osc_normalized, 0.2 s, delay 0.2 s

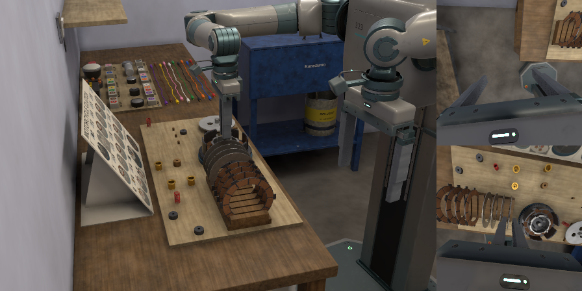R 523 -105 972, 0 0 -100, -17 -98 0, 16. L 455 392 1080, 0 0 -100, 0 -100 0, 128. Base. Camera 1021 976 1552, -36 -81 -46, -91 41 -2

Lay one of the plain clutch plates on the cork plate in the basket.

[0.000, 0.001, -0.053, 0.000, 0.000, 0.000, 0.75, 0.000, 0.000, 0.000, 0.000, 0.000, 0.000, -1.00, 0.000, 0.000, 0.000]
